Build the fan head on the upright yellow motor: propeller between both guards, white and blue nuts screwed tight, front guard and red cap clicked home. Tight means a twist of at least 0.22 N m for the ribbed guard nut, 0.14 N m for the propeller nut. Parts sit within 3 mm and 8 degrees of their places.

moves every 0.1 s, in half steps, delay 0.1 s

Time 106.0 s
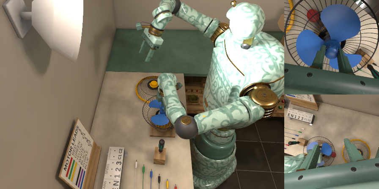C548 R501670468462591482458500591060e540644544 L530742443501600502519502402030e543680372

L501500502498608501500
L501500502498608501500
L501500502498608501500e497478509
L499500503498608501500
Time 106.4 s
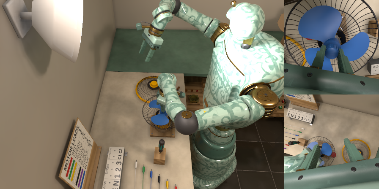C548 R501670468462591482458500591060e540644544 L530742443501600502441502419030e543673372

L501500502498610501500
L501500502498610501500
L501500504500608500500
L501500504500608500500
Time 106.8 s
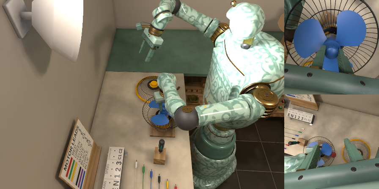C548 R501670468462591482458500591060e540644544 L529743442501600501401501488030e542668374

L501500504500608500500
L501500504500610500500
L503500501500608500500
L503500501500608500500
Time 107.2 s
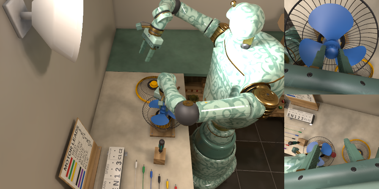C548 R501670468462591482458500591060e540644544 L529743443500600501430499571030e542662376

L503500501498610501500
L503500501497610499500
L503500501497608499500
L504500499497608499500
